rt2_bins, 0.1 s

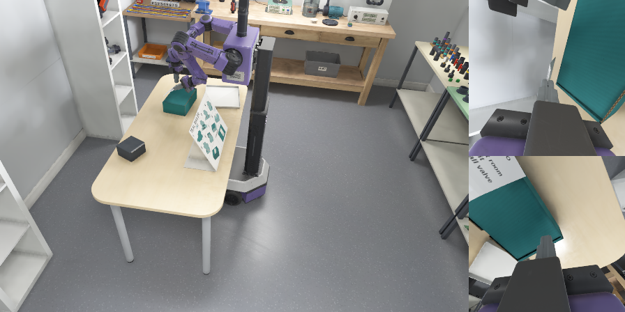R 502 -54 142, 0 0 -100, 90 -44 0, 0. L 453 102 179, 86 -6 -50, -50 4 -87, 0. Base. Camera -244 1954 1315, 11 -74 -66, -98 -19 6

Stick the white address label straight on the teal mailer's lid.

0 128 128 128 128 128 128 255 120 113 127 128 128 131 255 128 128 128
